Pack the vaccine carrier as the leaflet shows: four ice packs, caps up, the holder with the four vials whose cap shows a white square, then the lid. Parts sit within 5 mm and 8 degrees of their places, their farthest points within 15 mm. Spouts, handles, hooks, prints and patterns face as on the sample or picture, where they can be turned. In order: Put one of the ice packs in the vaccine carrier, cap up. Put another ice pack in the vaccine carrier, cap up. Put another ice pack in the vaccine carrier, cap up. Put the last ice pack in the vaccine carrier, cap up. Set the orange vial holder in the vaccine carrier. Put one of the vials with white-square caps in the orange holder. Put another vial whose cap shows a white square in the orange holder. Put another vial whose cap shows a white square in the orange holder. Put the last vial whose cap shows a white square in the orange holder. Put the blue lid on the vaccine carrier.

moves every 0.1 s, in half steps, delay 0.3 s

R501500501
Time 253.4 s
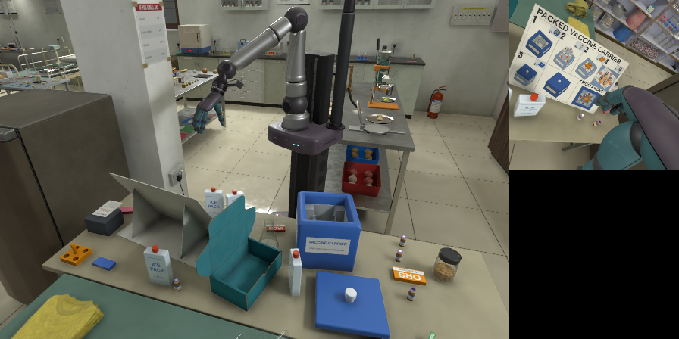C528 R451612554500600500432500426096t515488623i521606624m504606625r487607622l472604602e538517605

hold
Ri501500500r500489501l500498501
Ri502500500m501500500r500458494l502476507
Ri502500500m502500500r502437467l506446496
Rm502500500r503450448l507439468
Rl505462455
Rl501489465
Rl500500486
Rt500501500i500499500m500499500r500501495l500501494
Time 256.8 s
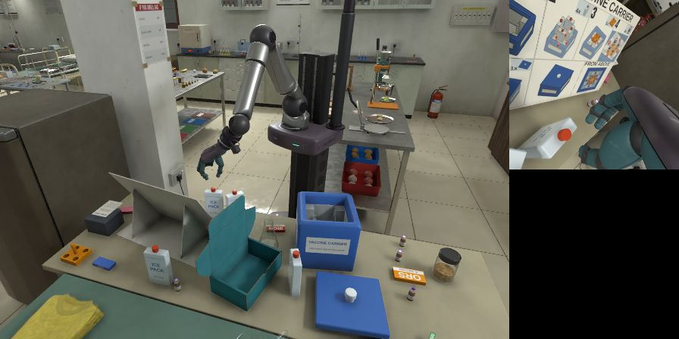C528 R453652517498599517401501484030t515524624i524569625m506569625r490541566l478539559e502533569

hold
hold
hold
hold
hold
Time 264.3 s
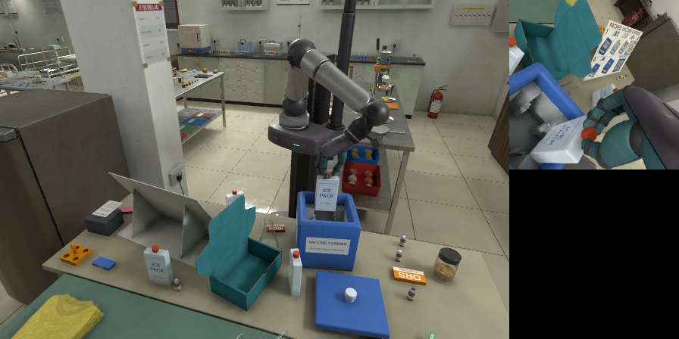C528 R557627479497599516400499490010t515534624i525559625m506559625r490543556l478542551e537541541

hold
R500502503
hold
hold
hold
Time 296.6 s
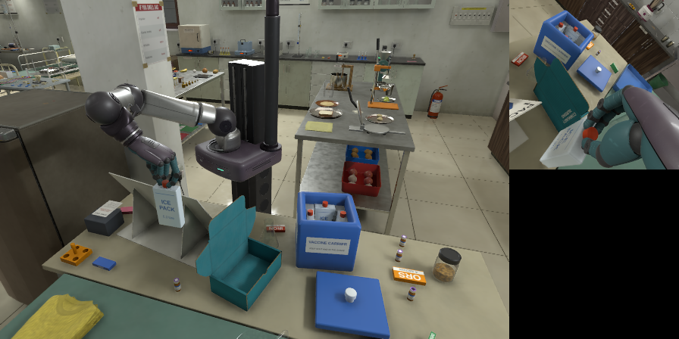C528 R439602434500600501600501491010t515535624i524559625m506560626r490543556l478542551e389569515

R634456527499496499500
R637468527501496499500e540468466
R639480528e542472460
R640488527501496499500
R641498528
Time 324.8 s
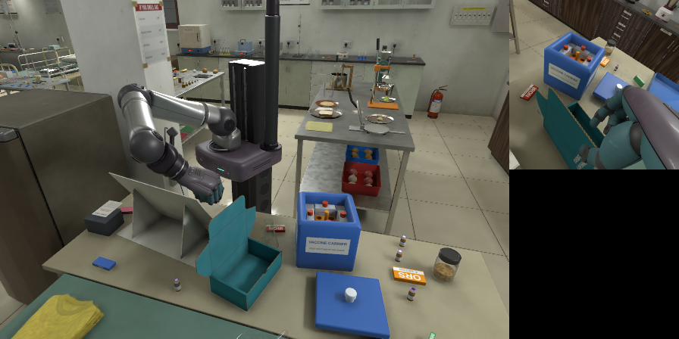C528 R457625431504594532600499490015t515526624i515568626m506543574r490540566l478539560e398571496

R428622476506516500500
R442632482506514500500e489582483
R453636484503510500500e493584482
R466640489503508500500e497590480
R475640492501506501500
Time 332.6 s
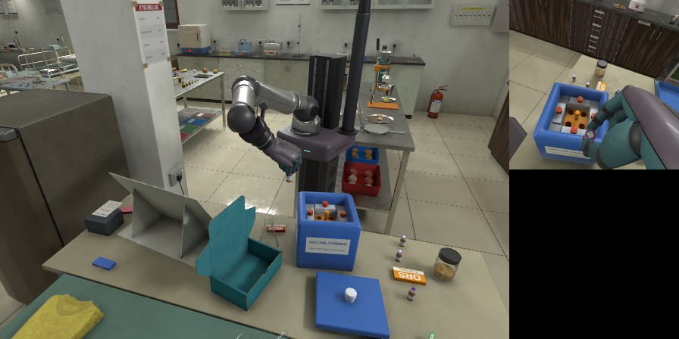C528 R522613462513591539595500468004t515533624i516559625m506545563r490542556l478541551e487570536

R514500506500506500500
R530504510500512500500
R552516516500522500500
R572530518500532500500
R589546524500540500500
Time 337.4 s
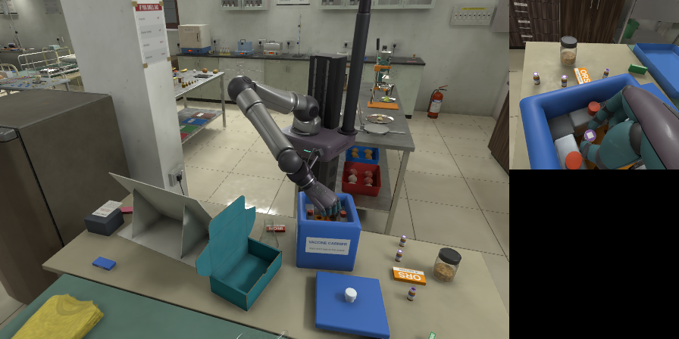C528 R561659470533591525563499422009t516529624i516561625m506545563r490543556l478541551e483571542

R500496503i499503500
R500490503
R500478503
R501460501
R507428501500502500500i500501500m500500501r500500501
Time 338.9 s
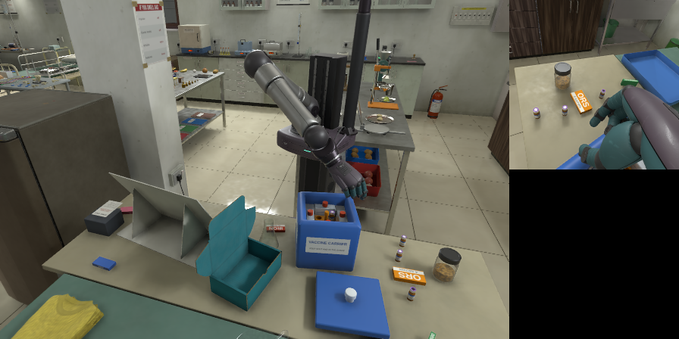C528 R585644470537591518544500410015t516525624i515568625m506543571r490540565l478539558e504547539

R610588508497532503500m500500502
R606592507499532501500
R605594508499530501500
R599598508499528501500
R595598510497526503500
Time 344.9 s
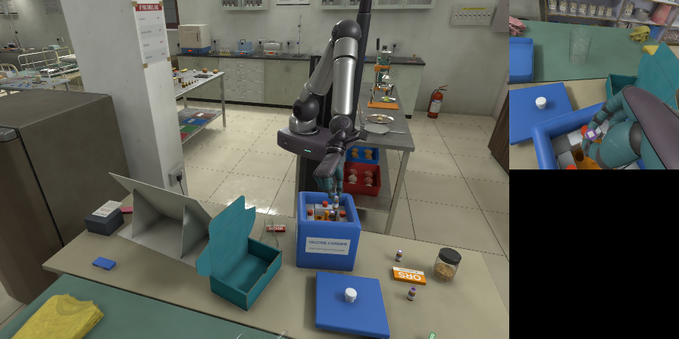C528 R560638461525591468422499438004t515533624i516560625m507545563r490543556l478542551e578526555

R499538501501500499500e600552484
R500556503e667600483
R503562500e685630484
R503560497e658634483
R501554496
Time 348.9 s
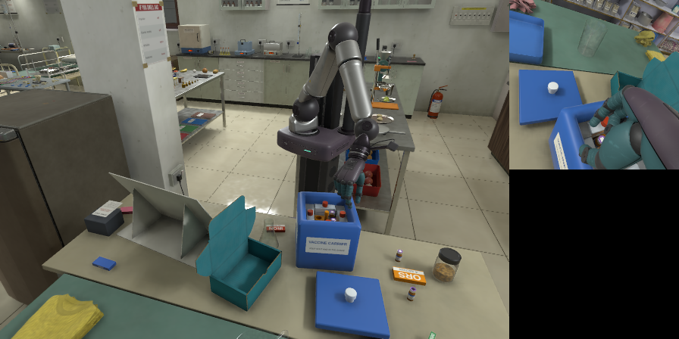C528 R579642457510599488427499432016t515525624i515568626m506543573r490541565l478540558e574530545

R623576487533486535500
R619588489530486535500
R610602489527488532500
R598612490524488530500
R581616493518490524500e578656456
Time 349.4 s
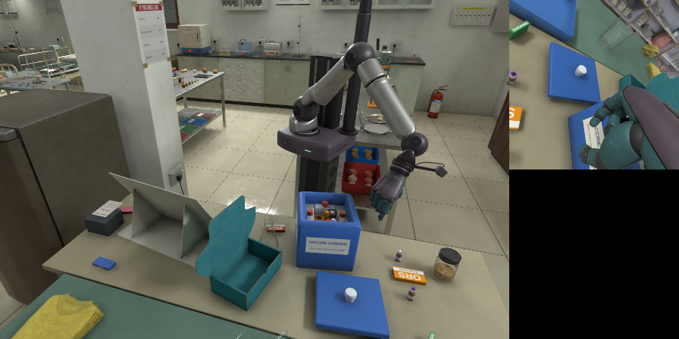C528 R605656454483598514435500424016t515525624i515568626m506544574r490540566l478539560e589548530

R559614494513492518500e562644469
R538596499508496511500e542614483
R520570500
R507542501
hold
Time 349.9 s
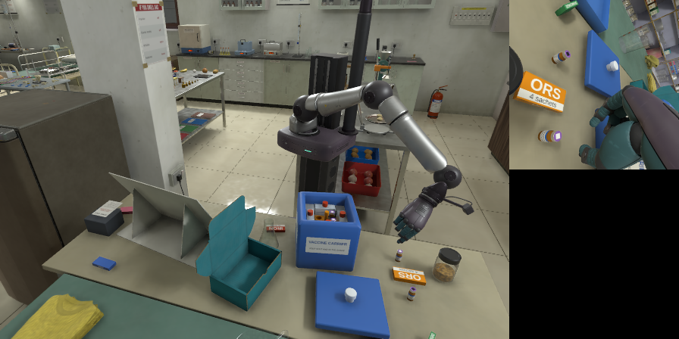C528 R618677452468592524439500420016t515525624i515568626m506544574r490540566l478539560e603577521

hold
hold
hold
hold
hold
hold
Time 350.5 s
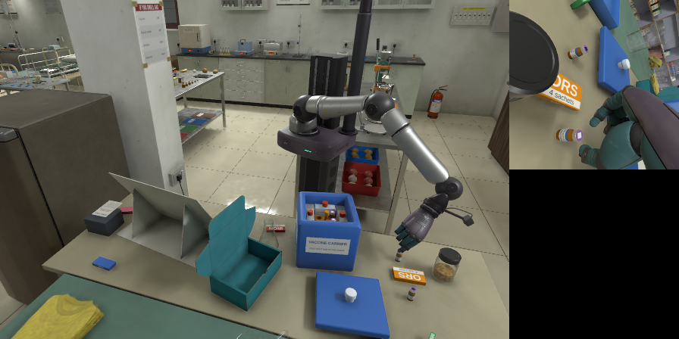C528 R619682452468591525440500420016t515525624i515568626m506544574r490540566l478539560e605582520

R497496500
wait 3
R500510503
R500520503500502500500
R500530503500504500500
R500530503t500504500i500495500
R499524501
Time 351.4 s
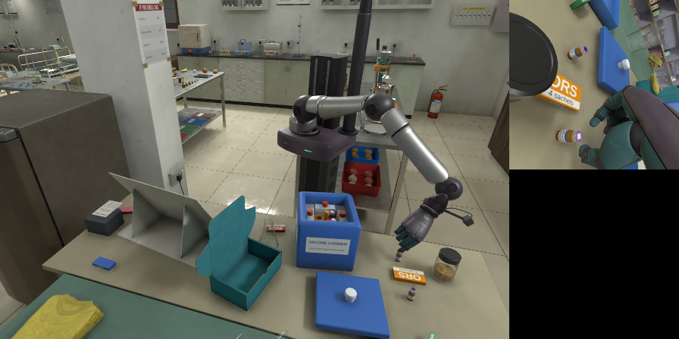C528 R619683452468591525439500420016t515525624i515568626m506544574r490540566l478539560e605583520

R499516501t500504500i500494500
R499510501t500504500i500494500
Ri500494500
Rt500503500i501494500
Rt500501500i500497499
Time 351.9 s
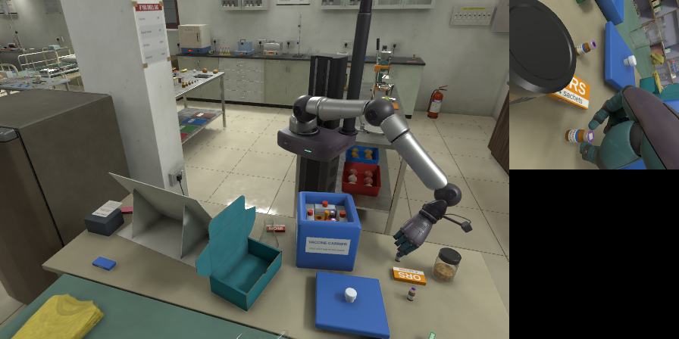C528 R619688452468591525438500421008t515530624i515562626m506544574r490540566l478539560e605587519

Rt500505499i501494498m500500499r500500499l501500499
Rt501510497i501490496m500500497r500500497l501500497
Rt502512496i502489496
R499496501t502513496i502489496m500500497r500500497l501500497
R499478501m500500497r500500497l501501497
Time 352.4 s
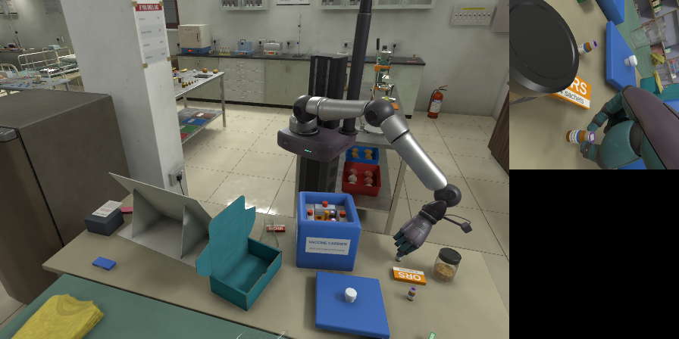C528 R619688452468591525438500421005t515531624i516558625m506544573r490540565l479539558e605588519

R497456503t501512497m500500497
R496418504m500500497r500500497l500500498e494442511
R492388506m500500497r500501497l500500498e487420518
R483366506499502501500e480406523
R472358509m500500497r500501498l500501498e469398525
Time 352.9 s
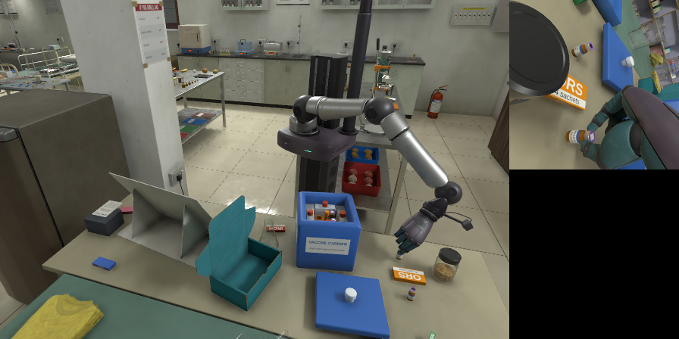C528 R619683452468591525438500421005t515532624i516558625m506544568r490540560l479540554e604583519

R453360513500506500500e459394527
R438366517500506500500m500500497r500501498l500501499e452394531
R418378523501508499500e443396534
R404390526501510501500
R387406528501512501500m500501499r499502499l500501499
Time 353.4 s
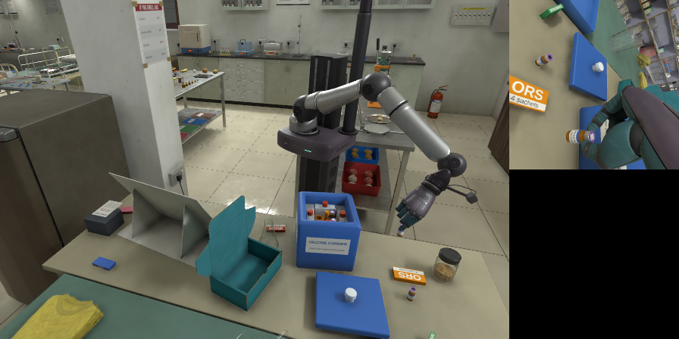C528 R613656454469592525437500423005t515532624i516558625m506544564r490541557l478541552e598561525

R377422533501512501500
R366442535500512500500
R361458537501512499500e435434537
R356474537501514499500e441446534
R356486537503514500500e446456531
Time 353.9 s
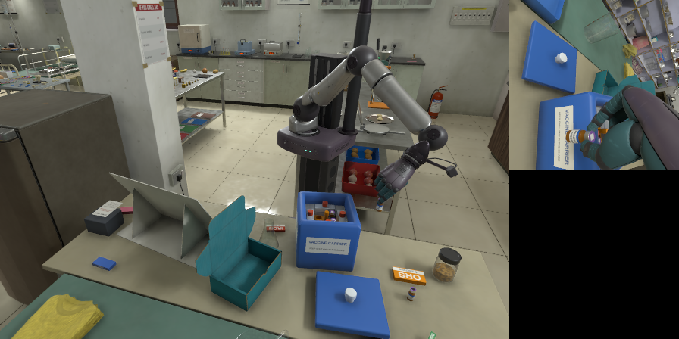C528 R590637460471592528431500428005t515532624i516558625m506545562r490543556l478542551e584542533

R356500537501514501500
R363510535500512500500
R387518531500510500500
R417520524500508500500
R451516516
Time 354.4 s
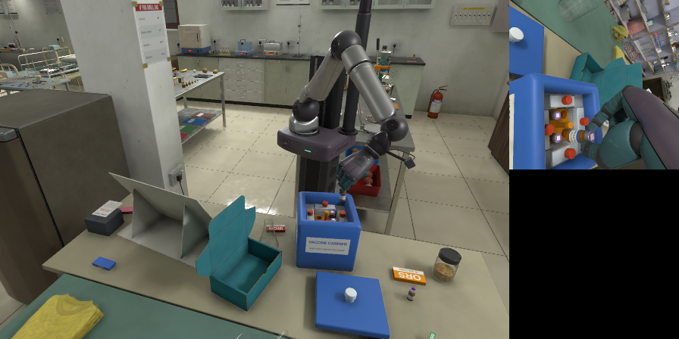C528 R562635467474591531425501434005t515532624i516558625m506545562r489543556l478542551e572533539

hold
hold
hold
hold
R500518503499500501500
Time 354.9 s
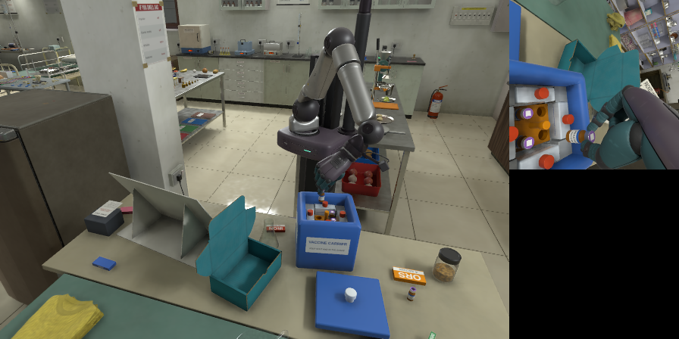C528 R551638471475591532422501437005t515532624i516558625m506545562r489543556l478542551e568532540

R501540501
R501564501499500504500t502512497e528530466
R501576501499500504500e534538460
R500574503
R500562503499500501500
R500546503
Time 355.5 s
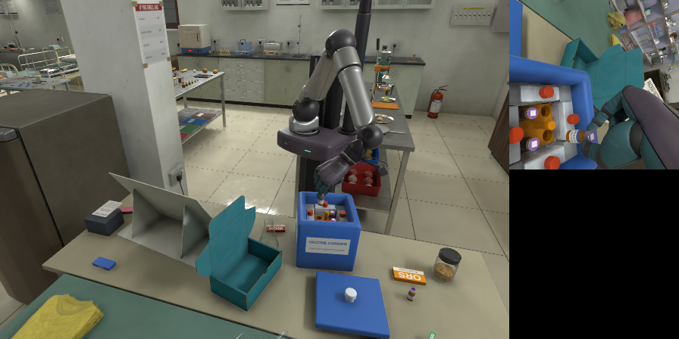C528 R551646470474591532422499437005t516532624i516558625m506545562r489543556l478542551e572535535

R500536503
R500532503
R500528503
R500520503
hold
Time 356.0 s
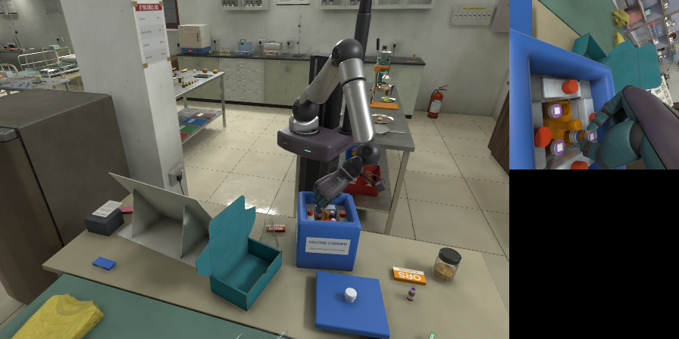C528 R551656470473591532422499437005t516532624i516558625m506545562r489543556l478542551e575541530

hold
hold
hold
hold
hold
R500500503
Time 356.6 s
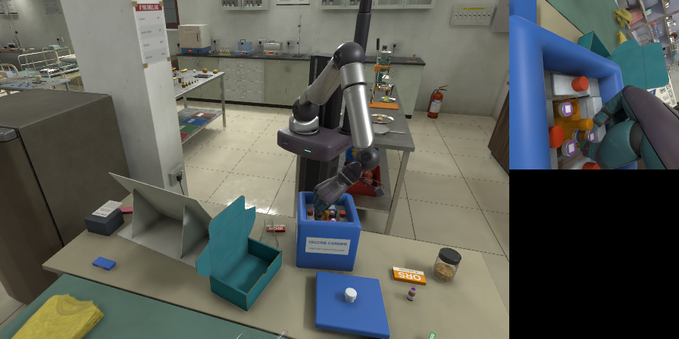C528 R551659470473591531422499437005t516532624i516558625m506545562r489543556l478542551e575542529

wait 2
Rt501506498i501495498
Rt500499500i500499500
Rt500498500i500502500
Rt500496500i499504500
Rt500496500
Rt500498500i499504500m500500501
Rt500501500m500500502r500499502l500499501
Rt500501500m500497504r501497503l501497503
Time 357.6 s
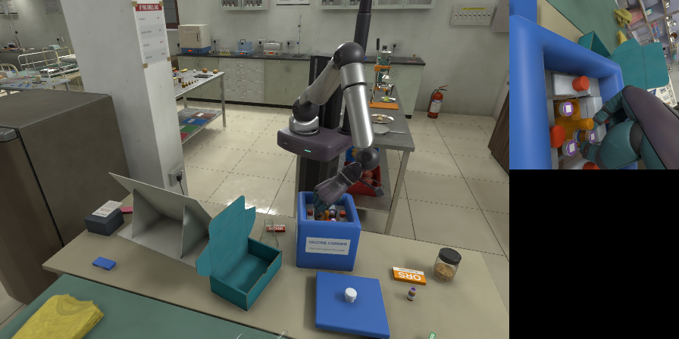C528 R551660471473591531422499437011t515528624i515562625m506545562r489543556l478542551e575542529

R500496503m500497504r501497503
R500494503m500499503r500499503
R500484503l500500501
R500470503m500501501
R493450504m500500502r500500502l500500501
R480430509m500500502r500500503l501500502e480460540
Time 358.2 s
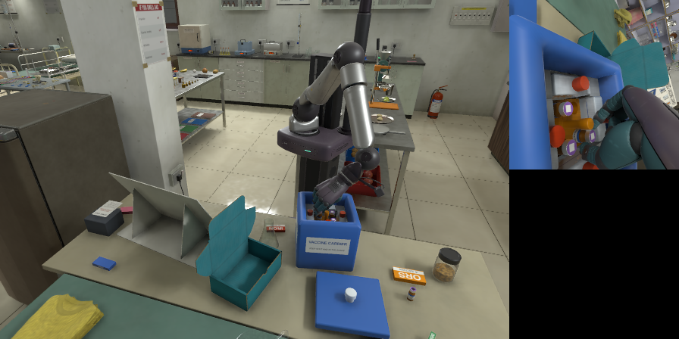C528 R551659471473591531422499437011t515528624i515565626m506543567r490540559l479539554e575542529

R453422521500498500500t500497500i500503500m500499503r500501503
R421426534500496500500m500499503r500501503
R393440545500494500500m500500502r500500502l500500502
R373458551500494500500m500500502r500500502
R366474555500494500500l500500502e455464548
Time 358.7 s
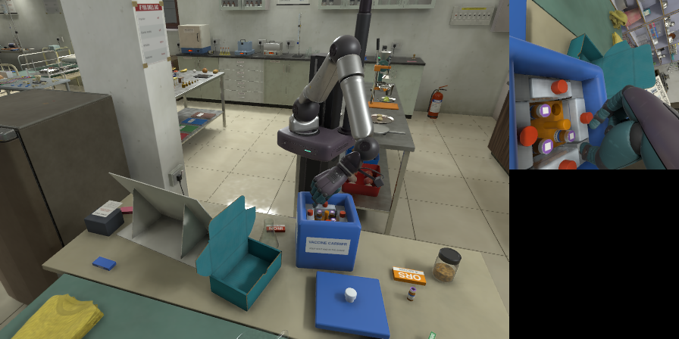C528 R547648472473591531423499437013t515527624i515567626m507542570r490541563l479539556e570534537

R363486555500494500500m500501502r500499501l500500502
R364496557500492500500r500499501
R361502557500492500500
R361506557500492500500m499501501
R361508557500492500500e466496506
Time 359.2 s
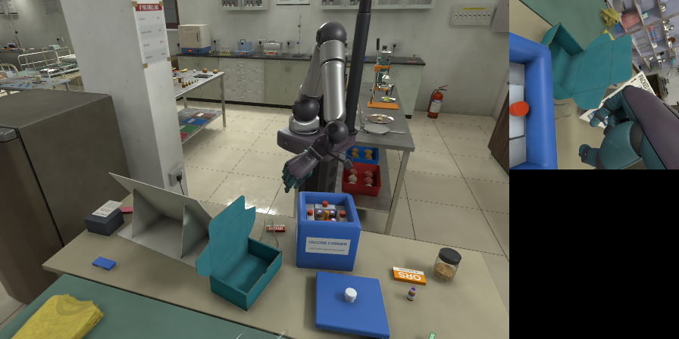C528 R522641482472591530425499433015t515526624i515568626m507543573r490540566l478539559e560526547

R363512558e470500496
R363516558500494500500e472506483
R363520558499494501500
R363522555499492501500
R366524555500492500500e452524460
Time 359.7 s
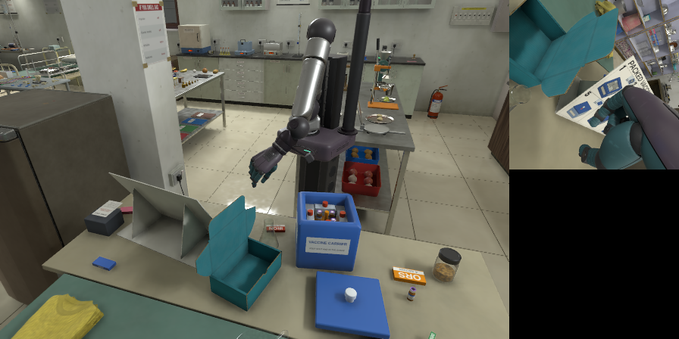C528 R493643494471591529429499430016t515525624i515568626m506544574r490540566l478539559e552525548

R369526555500492500500e417520479
R370528557
R371532555499494499500
R373534554499492499500
R371536552
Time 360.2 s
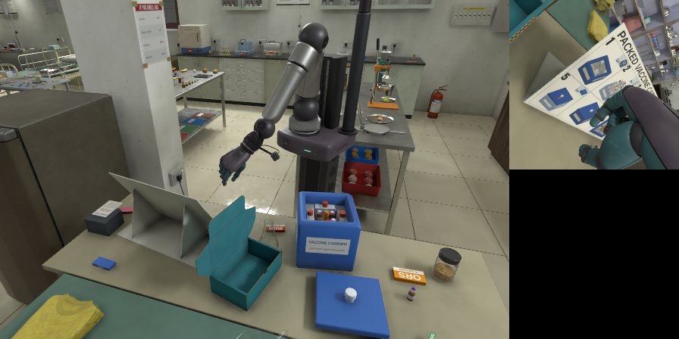C528 R466648505469591527433499426016t515525624i515569626m506544574r490540566l478539559e540529542

R369538552499492501500
R367544554499492501500
R367548554500492500500
R370554554500494500500
R374560552500494500500
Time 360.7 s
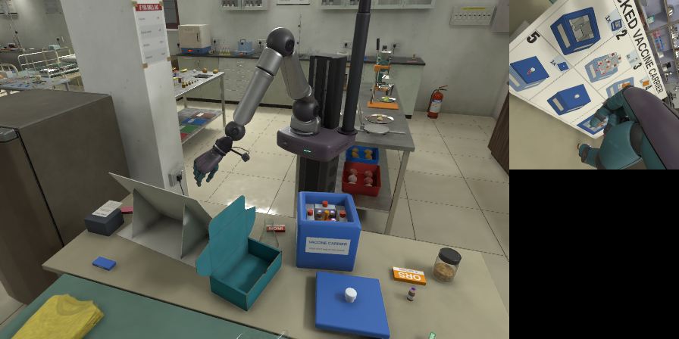C528 R440656515469591526436500423016t515525624i515569626m506544574r490540566l478539559e510535551

R378568551499494501500
R387576548499494501500
R405584541
R426582531499496501500
R456568518
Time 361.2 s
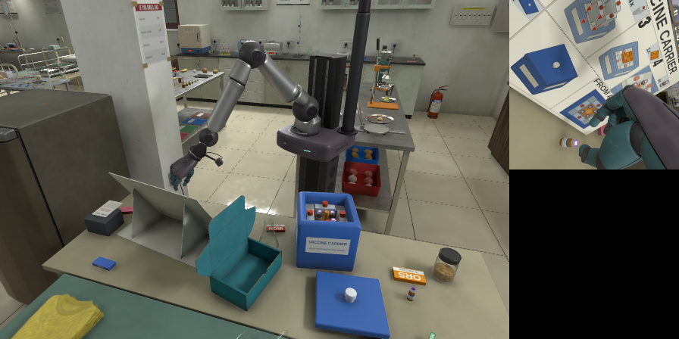C528 R414668526468591525440500420016t515525624i515569626m506544574r490540566l478539559e487549564

R477548511
R493526504
hold
hold
hold
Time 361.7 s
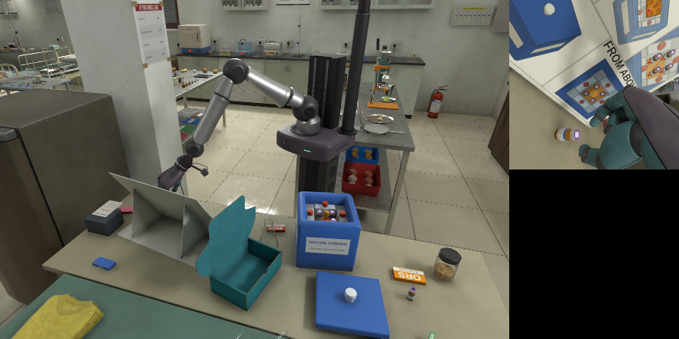C528 R402683531467591524441500419016t515525624i515569626m506544574r490540566l478539559e476562571

hold
hold
R503498500
R504498499
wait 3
R500504500500508500500
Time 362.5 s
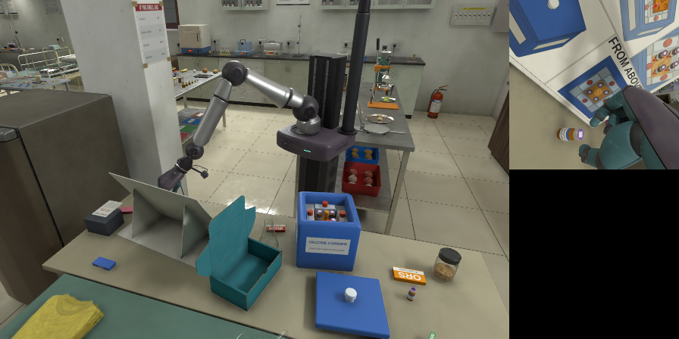C528 R402683531467591524441499419016t515525624i515569626m506544574r490540566l478539559e476562570

R500508500501518499500
R500512497500526497500
R499512496501532499500
R499514499500528500500e523514421
R499516499500522500500t500505500i500494500e517518438
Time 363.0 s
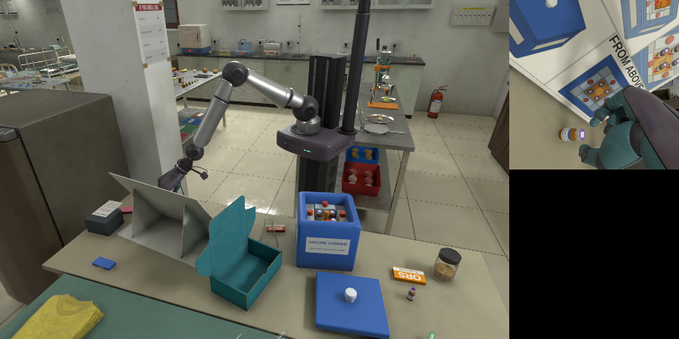C528 R402684531469592526435500424016t515525624i515569626m506544574r490540566l478539559e477563564

R500514500e506516466
R500512500i500494500e501514482
Rt500504500i501493500e500508492
R501504501t500504500i501494500
Rt500504500i501493500
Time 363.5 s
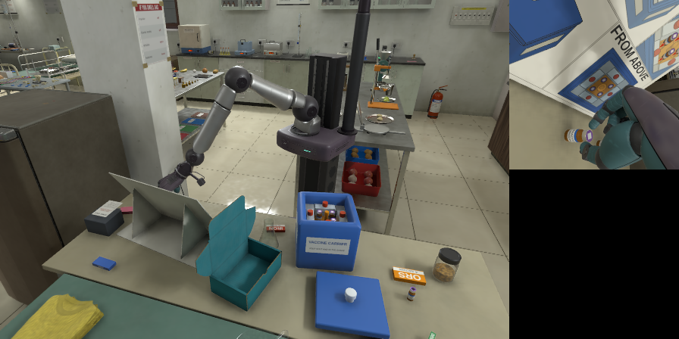C528 R402687530474592530425501433008t515530624i515563626m506544574r490540566l478539559e480565553

Rt500503499i500495498
Rt500507498i501491497m501500498r500500498l501500499
Rt501512496i502488495m501500497r500500497l501500497
Ri502489496m500500497
R501496501t502513496i502488496m500500497r500500497l501500497
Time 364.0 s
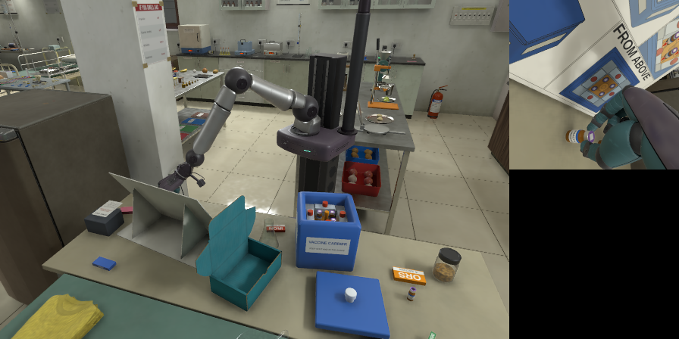C528 R402688530474592530425501433005t515531625i516558626m506544574r490540566l479539559e480566552

R501480501m500500497r500500497
R503458500m500500497l500501498
R510422496501498501500t501512497m500500497r500500497l500500498
R523394491500494500500
R544382482500488500500m500500497r500501497l500501498
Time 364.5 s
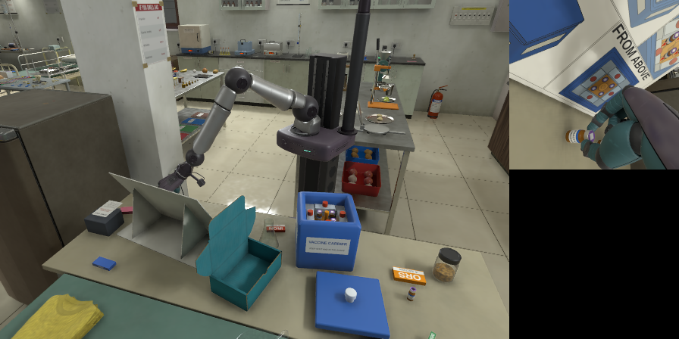C528 R402686530474592530425501433004t515532624i516559626m506544569r490540561l479539555e481564552

R569384473500480500500
R590396463500474500500m500500497
R606408456500470500500m500500497r500501499l500501499
R615420453500468500500
R620430450500466500500
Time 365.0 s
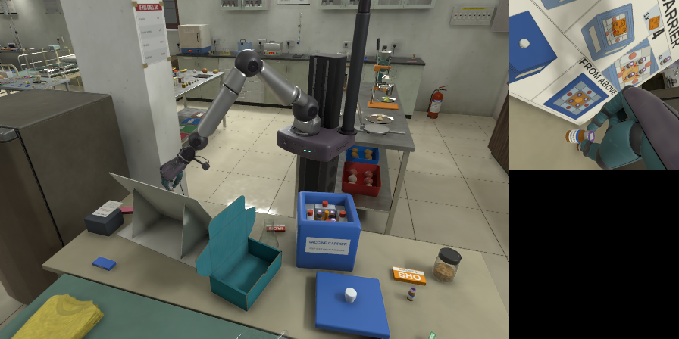C528 R411664526471592528432500427004t515532624i516558626m507544565r490541558l479541552e493546555

R624438449500464500500m500501500r499501499l500501499
R627444446499462499500
R630450446499462499500
R630454446499462499500
R631460448500462500500
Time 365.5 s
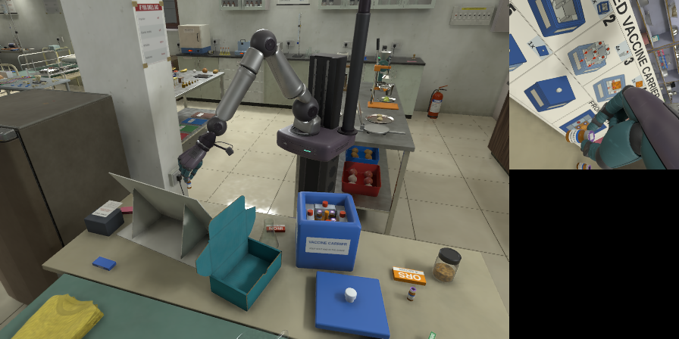C528 R435650515464591520451500413005t515532624i516558626m507545563r490542556l478542551e507532563

R633464446500462500500
R633466446500462500500
R633468443499462499500
R633470443499462499500
R633474446499462499500
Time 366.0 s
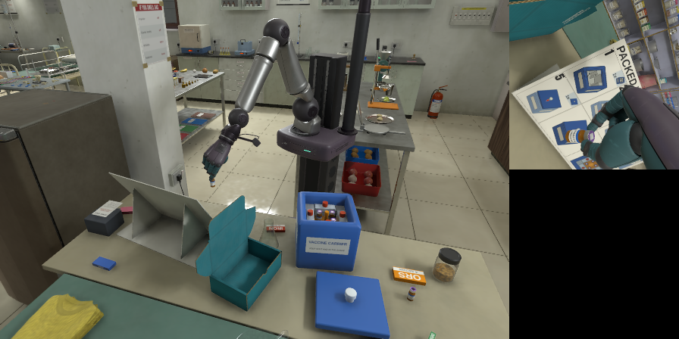C528 R461642503460591509476500403005t515532624i516558626m507545563r490542556l478542551e519524569

R633476446499460499500
R634478445500460500500
R634480445500460500500
R636482443499460499500
R634484445499462499500
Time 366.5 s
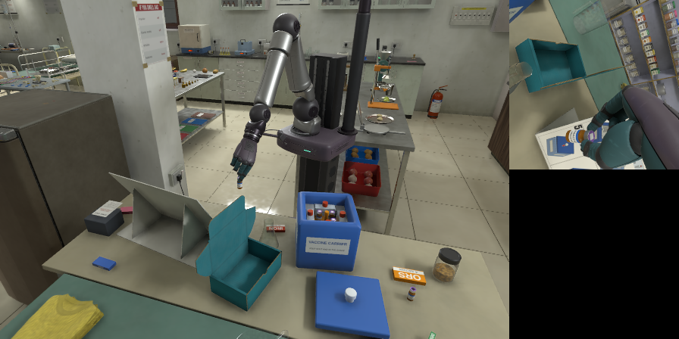C528 R487637490459591498504499400005t515532624i516558626m507545563r490542556l478542551e527521571

R634486445499462499500
R636488443500460500500
R636490443500460500500
R633494443499460499500
R634498445499460499500
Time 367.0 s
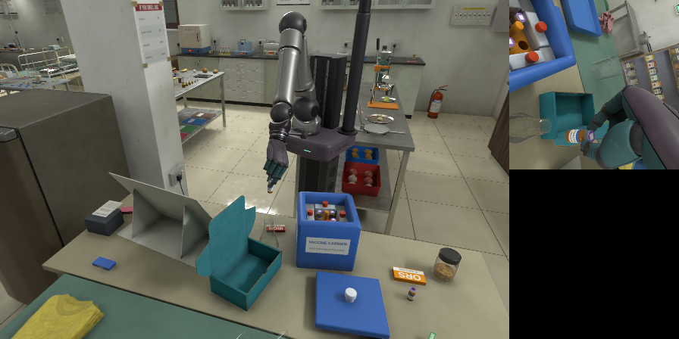C528 R515634477462591487531499405005t515532624i516558626m507545563r490542556l478542551e532520568

R630504446499462499500
R623508450499464499500
R598516459499472499500
R569518473499480499500
R540514486499488499500t502512496r500501499
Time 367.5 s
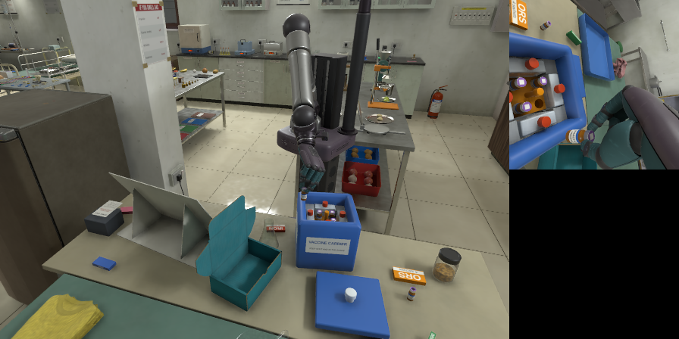C528 R541634465467591477555499417005t515532624i516558626m507545563r490542556l478542551e534522559

hold
R506502500
hold
hold
hold
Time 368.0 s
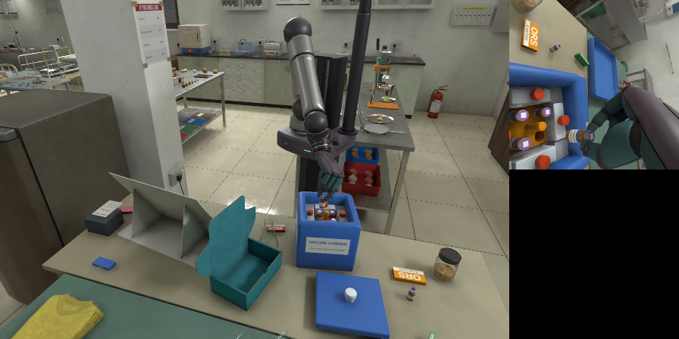C528 R550636461469591474563498422005t516532624i516558626m507545563r490543556l478542551e534524554

hold
hold
R497498506
hold
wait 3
R500518503501500501500
